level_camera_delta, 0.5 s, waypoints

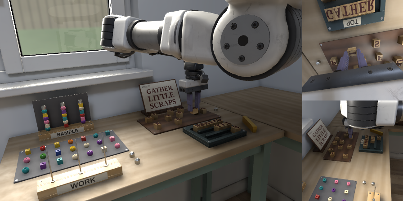R 158 284 854, -1 100 -1, -87 -1 -49, 25. Base. Camera 336, -2 27 96, 100 6 0

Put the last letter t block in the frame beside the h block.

R520490440501426500489 B499500500
